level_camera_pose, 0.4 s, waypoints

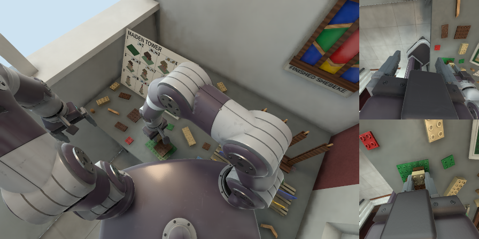R -100 726 301, -1 100 0, 70 0 71, 30. L -361 560 254, 1 100 0, 78 -1 62, 94. Base. Camera 781, 0 88 47, 100 0 0
R475682325499600500570500571030 L410640313501600500578499562094 B500500500

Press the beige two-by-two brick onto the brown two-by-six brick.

R475684325499600500570501571000 L410640313501600500579500561094
